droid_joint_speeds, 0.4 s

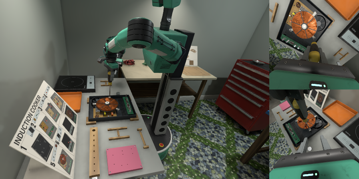R joints 68 38 -86 136 42 -60 42, 427 15 198, 34 61 -71, 87 -49 0, 45. L joints 115 35 -122 124 98 -65 106, 454 137 212, 0 0 -100, 42 -91 0, 29. Torso joints 681. Base. Camera 561 1035 661, -27 -82 -50, -96 24 12

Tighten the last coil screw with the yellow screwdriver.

[0.00, 0.00, 0.00, 0.00, 0.00, 0.00, 0.00, 0.59, 0.00, -0.02, -0.04, -0.01, -0.02, 0.04, 0.57, 1.00, 0.000, 0.000, 0.000, 0.000]
